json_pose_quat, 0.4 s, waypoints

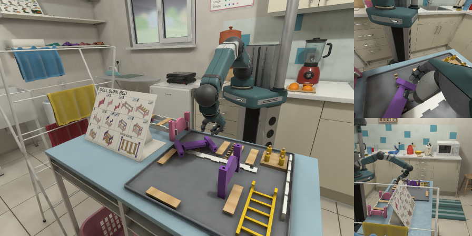R 473 298 108, 17 -55 -82, -96 11 -27, 30, tips 15 24 124, 21 69 125, 4 70 125. Base. Camera 850 930 462, -32 -87 -37, -93 36 -4
{"arm": {"position": [0.473, 0.298, 0.108], "rotation": [0.114, 0.605, -0.737, 0.278], "gripper": 0.030, "thumb": [0.015, 0.024, 0.124], "index": [0.021, 0.069, 0.125], "middle": [0.004, 0.070, 0.125]}, "base": [0.000, 0.000, 0.000]}

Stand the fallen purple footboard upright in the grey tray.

{"arm": {"position": [0.454, 0.324, 0.083], "rotation": [0.160, 0.685, -0.667, 0.247], "gripper": 0.031, "index": [0.021, 0.070, 0.125], "middle": [0.004, 0.070, 0.126]}}
